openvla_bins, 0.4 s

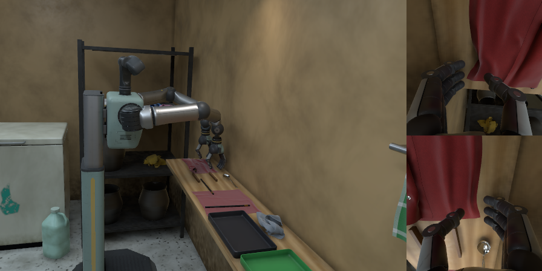R 74 188 2116, -5 97 23, 94 -3 34, 36, tips 0 -28 145, 23 26 147, 0 26 147, -23 26 147. L 9 138 2313, -4 97 23, -95 3 -30, 36, tips 0 28 145, 23 -26 147, 0 -26 147, -23 -26 147. Base. Camera 691, 6 -97 -23

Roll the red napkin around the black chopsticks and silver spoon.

126 130 129 128 128 128 73 128 128 128 128 128 128 128 128 128 128 128 128 127 130 128 128 128 128 74 128 128 128 128 128 128 128 128 128 128 128 128 128 128 128
